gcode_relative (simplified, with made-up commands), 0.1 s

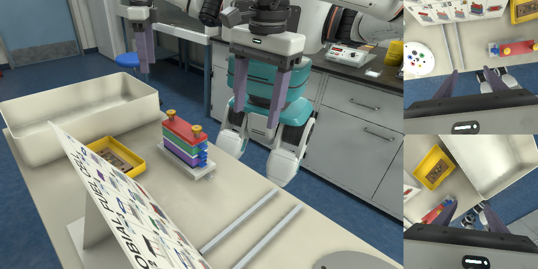R 376 -270 236, -1 0 -100, -85 -52 1, 81. L 477 137 237, 0 0 -100, -25 -97 0, 78. Base. Camera 930 305 499, -69 -46 -56, -56 83 1

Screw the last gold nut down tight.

M2
